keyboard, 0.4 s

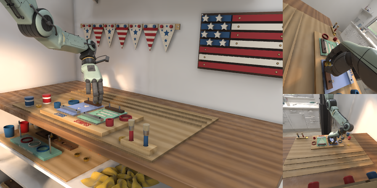R -201 314 1134, 2 100 -2, 32 -3 -95, 16, tips 20 38 149, 32 73 151, 8 73 150, -13 52 67. Base. Camera 380, 0 24 97, 100 -2 0

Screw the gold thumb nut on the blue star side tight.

> r1 e4 z3 thumb -3 -14 3 index 2 11 3 middle 0 7 2
